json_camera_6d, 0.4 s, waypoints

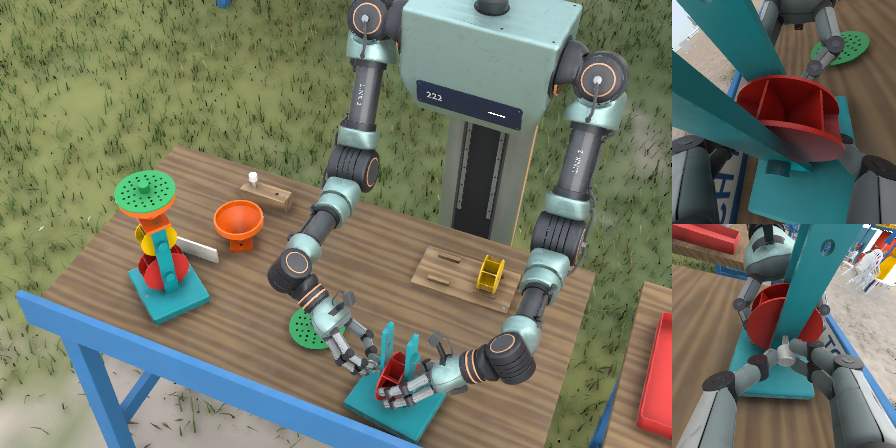R 64 265 1560, 66 74 -10, -51 34 -79, 10, tips 0 -14 145, 12 13 146, -12 14 146. L 114 305 1542, -82 30 48, 40 -29 87, 79, tips 0 49 145, 12 -47 146, -12 -48 146. Base. Camera 2153, -1 -69 -72
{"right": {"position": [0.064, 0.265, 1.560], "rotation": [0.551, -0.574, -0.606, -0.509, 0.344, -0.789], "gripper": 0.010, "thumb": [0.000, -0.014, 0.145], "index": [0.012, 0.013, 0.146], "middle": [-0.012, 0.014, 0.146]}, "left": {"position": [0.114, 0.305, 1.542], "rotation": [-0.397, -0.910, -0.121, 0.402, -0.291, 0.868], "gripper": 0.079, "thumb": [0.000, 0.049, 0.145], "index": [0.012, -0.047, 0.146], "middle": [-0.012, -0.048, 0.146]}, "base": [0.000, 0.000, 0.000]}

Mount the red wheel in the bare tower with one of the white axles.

{"right": {"position": [0.073, 0.270, 1.557], "rotation": [0.551, -0.574, -0.606, -0.510, 0.343, -0.789], "gripper": 0.000, "thumb": [0.000, -0.001, 0.140], "index": [0.012, 0.004, 0.143], "middle": [-0.012, 0.004, 0.142]}, "left": {"position": [0.114, 0.305, 1.542], "rotation": [-0.397, -0.910, -0.121, 0.402, -0.291, 0.868], "gripper": 0.065, "thumb": [0.000, 0.038, 0.145], "index": [0.012, -0.040, 0.146], "middle": [-0.012, -0.033, 0.146]}, "base": [0.000, 0.000, 0.000]}
